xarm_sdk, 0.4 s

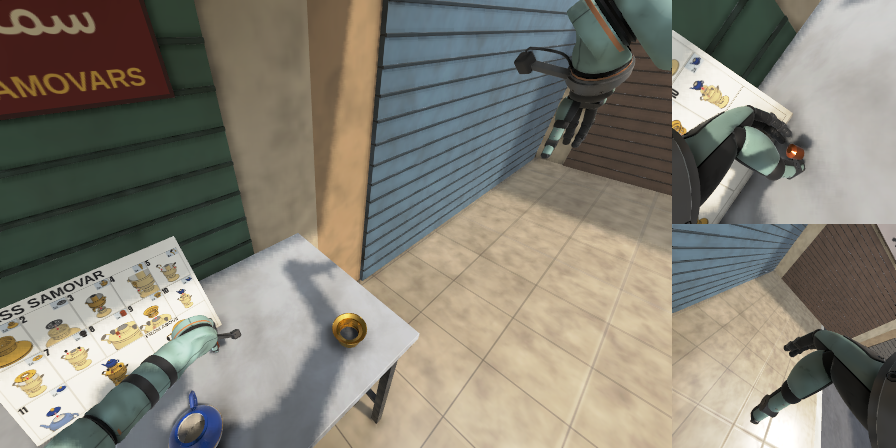R 520 -440 576, 0 0 -100, 50 -87 0, 81, tips 13 -10 103, 18 89 104, 3 90 105. L 553 284 23, 0 -1 -100, -91 -42 1, 35, tips 13 -16 104, 20 -63 105, 5 -63 105. Base. Camera 111 -10 743, 80 -9 -60, -10 -99 1
right.set_servo_cartesian([520.1, -440.0, 576.4, 179.7, -0.1, 30.0])
right.set_gripper_position(850)
right.move_thumb(12.6, -10.4, 103.3)
right.move_index(17.8, 89.0, 104.3)
right.move_middle(3.4, 89.6, 105.3)
left.set_servo_cartesian([552.7, 284.2, 22.8, 179.6, -0.2, -65.3])
left.set_gripper_position(370)
left.move_thumb(13.0, -15.7, 104.2)
left.move_index(20.5, -63.5, 104.8)
left.move_middle(5.3, -63.3, 105.2)
base.move(0.0, 0.0, 0.0)

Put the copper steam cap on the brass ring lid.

right.set_servo_cartesian([520.0, -440.0, 576.4, 179.6, -0.1, 30.0])
right.move_thumb(12.6, -10.3, 103.3)
left.set_servo_cartesian([551.9, 284.7, 17.0, 179.7, -0.2, -65.4])
left.set_gripper_position(368)
left.move_thumb(13.1, -15.4, 104.3)
